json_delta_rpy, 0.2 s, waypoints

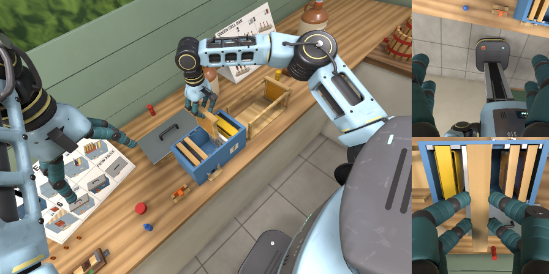R 561 -180 1152, 0 -1 -100, 16 99 -1, 16, tips 19 -17 130, 19 16 131, -19 15 131, -19 -17 131. L 478 161 1378, 0 0 -100, 0 -100 0, 112, tips 19 66 131, 19 -66 131, -19 -66 131, -19 66 131. Base. Camera 178 133 1673, 46 -36 -81, -75 -64 -15

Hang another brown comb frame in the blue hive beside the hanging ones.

{"right": {"position": {"x": 4.7, "y": 37.2, "z": -17.6}, "rotation": {"roll": 0.4, "pitch": -0.2, "yaw": 0.0}, "grip": 0.01, "thumb": {"thumb_x": 0.0, "thumb_y": 11.2, "thumb_z": -4.1}, "index": {"index_x": 0.0, "index_y": -18.6, "index_z": -8.2}, "middle": {"middle_x": 0.0, "middle_y": -19.1, "middle_z": -8.5}, "ring": {"ring_x": 0.0, "ring_y": 18.2, "ring_z": -7.5}}, "left": {"position": {"x": -0.1, "y": 0.6, "z": 0.1}}, "base": {"forward": 0.0, "left": 0.1, "turn_left": 0.0}}
